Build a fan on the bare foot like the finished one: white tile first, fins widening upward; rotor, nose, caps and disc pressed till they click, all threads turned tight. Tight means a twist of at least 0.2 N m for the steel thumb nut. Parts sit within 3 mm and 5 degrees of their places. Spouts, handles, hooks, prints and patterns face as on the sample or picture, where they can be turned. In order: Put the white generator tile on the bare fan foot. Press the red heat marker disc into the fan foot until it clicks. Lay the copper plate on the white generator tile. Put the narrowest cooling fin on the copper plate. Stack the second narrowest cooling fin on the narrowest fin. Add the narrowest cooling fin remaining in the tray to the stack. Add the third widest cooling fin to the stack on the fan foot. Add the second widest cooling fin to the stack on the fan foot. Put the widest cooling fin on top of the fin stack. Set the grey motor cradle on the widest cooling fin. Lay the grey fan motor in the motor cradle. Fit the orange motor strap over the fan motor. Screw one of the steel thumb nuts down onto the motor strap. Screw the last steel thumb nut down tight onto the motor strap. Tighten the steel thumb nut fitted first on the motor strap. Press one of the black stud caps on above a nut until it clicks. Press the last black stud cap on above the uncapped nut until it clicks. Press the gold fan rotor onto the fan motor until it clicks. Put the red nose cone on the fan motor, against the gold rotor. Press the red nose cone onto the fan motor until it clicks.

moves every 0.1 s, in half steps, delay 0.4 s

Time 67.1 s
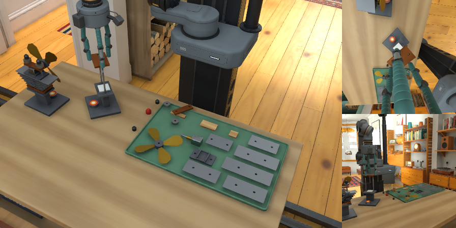C542 R443669509500600500464500593061e477579554

R500574502
R500564502e485528481
R500550502e488526486
R502532502
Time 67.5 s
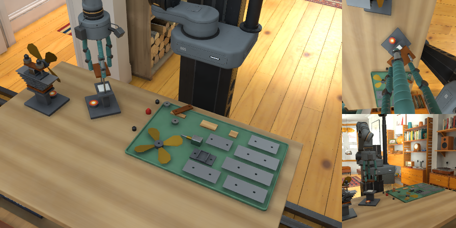C542 R443681509500600500464501593061e475581551

R500518502
R500508502
R500504502502498500510
R500500502502498500507
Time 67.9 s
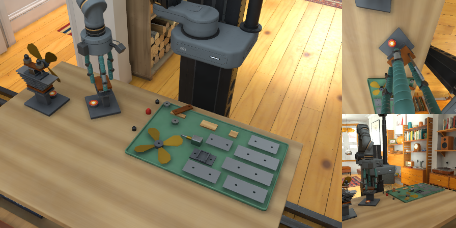C542 R443694509501600500464500593061e472586547

hold
hold
hold
hold
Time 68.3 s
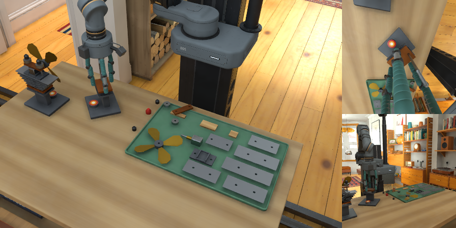C542 R443696509500600500463500593067e471587547

R500486500
R500468500
R504440499500504500500
R511416496500508500500
R522398491500512500500
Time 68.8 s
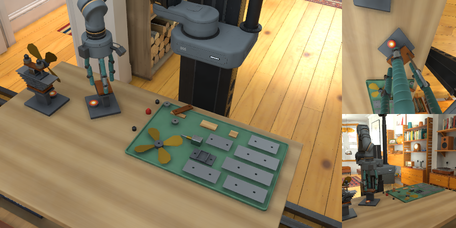C542 R443696509500600500463500593068e471587546

R535390485500514500500
R554396478502516500500
R573408471502518498500
R589424463502520498500
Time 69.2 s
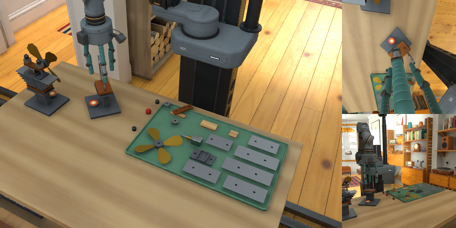C542 R444681508500600500467500594068e475582550

R599442461502522498512
R608460458502524500500
R612474457502524500500
R614486455500524498500
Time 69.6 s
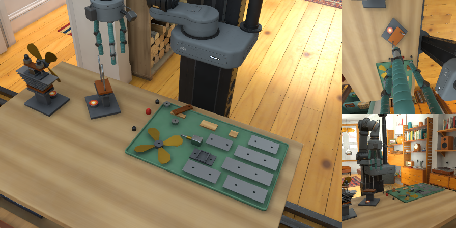C542 R460657502500600499481501598068e485575554

R615496453500524498500e524508463
R614506455500524498500e527512456
R612514455500524498500
R612522459500524498500
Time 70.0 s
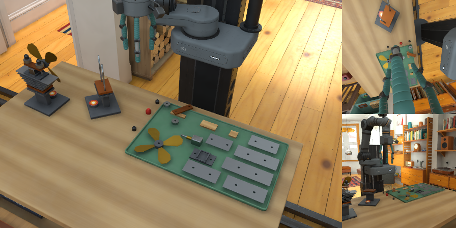C542 R484650492499600500500500600081e492573550

R612528455498524498500
R611534452498522500500
R608540456498520500500
R604548457498520498500
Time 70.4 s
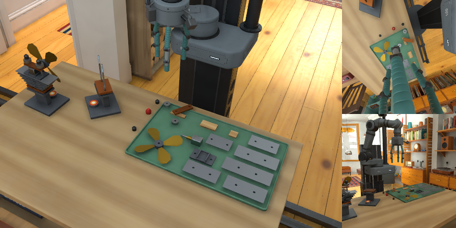C542 R506652483499600501516500599080e497575542

R597554460498518498500
R584558465498514498500e550538449
R571560471498510498500e545542458
R548558479498508498500
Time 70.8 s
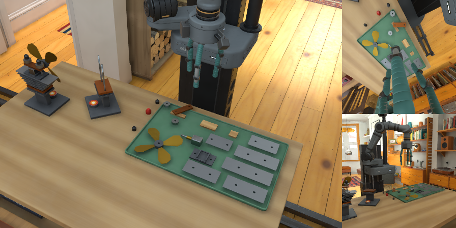C542 R530660473499600500532500595080e507579528

R526552486498506500500
R509536491
R502524498
R498512500498500498500
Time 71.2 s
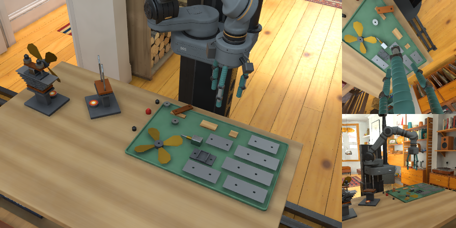C542 R549675466499600501542500591081e520589514

hold
hold
hold
hold
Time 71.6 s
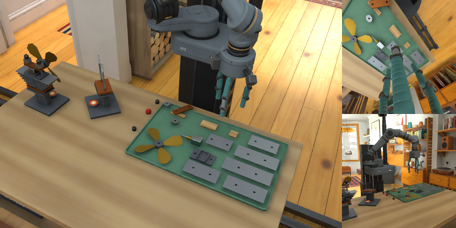C542 R551680465499600500543500590080e522591513

R500514500
R498532500
R498562500
R498588500
R498598500
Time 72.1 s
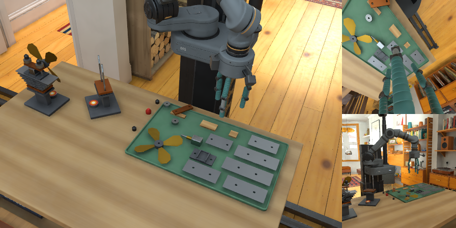C542 R550681464500600500543500590080e521592513

R498596500
R498584500
R498564498
R500542500
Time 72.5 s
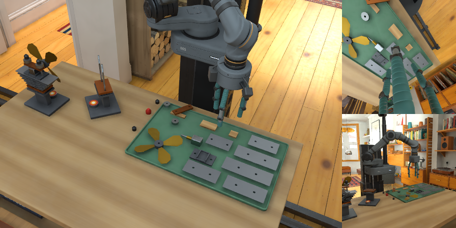C542 R550693465500600500543500590080e523596511

R500524500
R500510500
hold
R500500500
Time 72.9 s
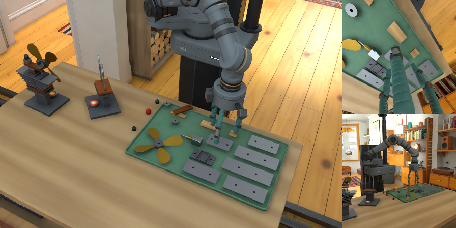C542 R550712464500600500543500590081e526606507

hold
hold
R500502500e499506504
R500506502e502512502
R499510504
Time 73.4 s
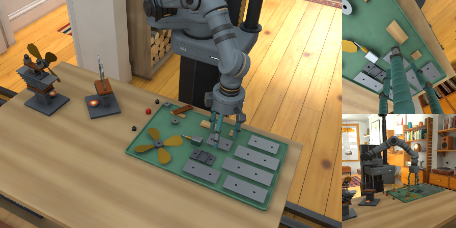C542 R550715464500600500543500590081e526607506

R502512502
R502510500
R500508500
R500508500
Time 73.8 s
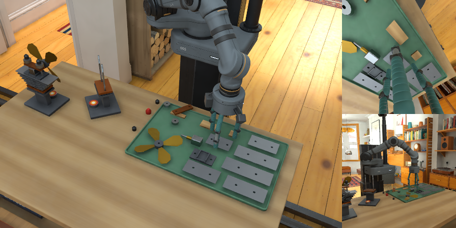C542 R550716465500600500543500590080e526608507

R500506500
R500504500
hold
hold
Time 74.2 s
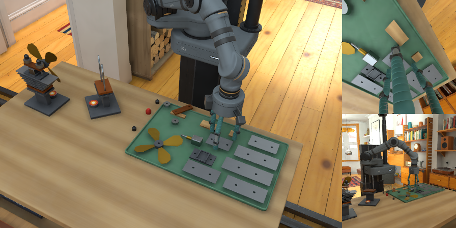C542 R550718465500600500543500590080e526610507

hold
R500500500500500500489
hold
hold
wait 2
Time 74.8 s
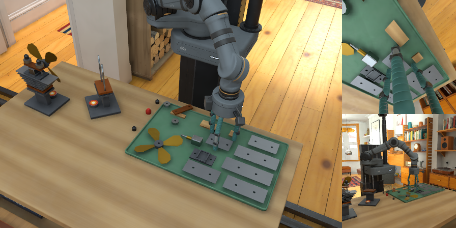C542 R550719465500600500543500590080e527610506

hold
hold
hold
R500486500
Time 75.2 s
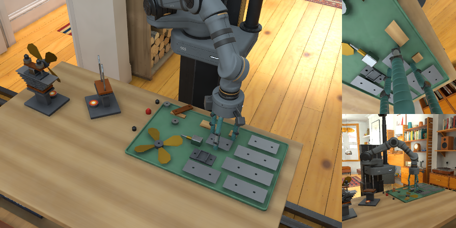C542 R550719465500600500543500590073e527610506

R498468500
R487446506500502500500
R471428516500506500500
R447422530502512500500
R423424541502516500500
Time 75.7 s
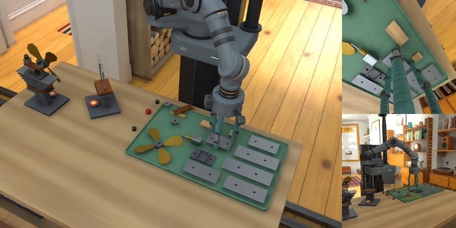C542 R550717465500600500543500590073e526610507

R408432546502520500500
R403440552502522502500
R401446551502524502500
R399448551502526502500
